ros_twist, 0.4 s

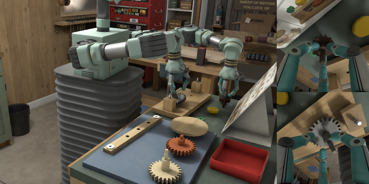R 417 27 115, 13 9 -99, -95 -28 -15, 42, tips 0 -29 147, 25 14 147, -25 15 146. L 633 174 74, 0 0 -100, -20 -98 0, 19, tips 0 17 145, 16 -8 146, -16 -8 145. Base. Camera 732 -1208 565, -36 86 -35, 92 40 4

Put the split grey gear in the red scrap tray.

right_twist: {linear: {x: -0.029, y: -0.010, z: -0.026}, angular: {x: 0.33, y: -0.19, z: -0.47}}
right_gripper: {position: 0.042}
right_thumb: {thumb_x: 0.000, thumb_y: 0.000, thumb_z: 0.000}
right_index: {index_x: 0.000, index_y: 0.000, index_z: 0.000}
right_middle: {middle_x: 0.000, middle_y: 0.000, middle_z: 0.000}
left_twist: {linear: {x: 0.000, y: -0.001, z: 0.000}, angular: {x: 0.00, y: 0.00, z: 0.00}}
left_gripper: {position: 0.004}
left_thumb: {thumb_x: 0.000, thumb_y: 0.000, thumb_z: 0.000}
left_index: {index_x: 0.000, index_y: 0.000, index_z: 0.000}
left_middle: {middle_x: -0.002, middle_y: 0.003, middle_z: 0.002}
cmd_vel: {linear: {x: 0.000, y: 0.000}, angular: {z: 0.000}}
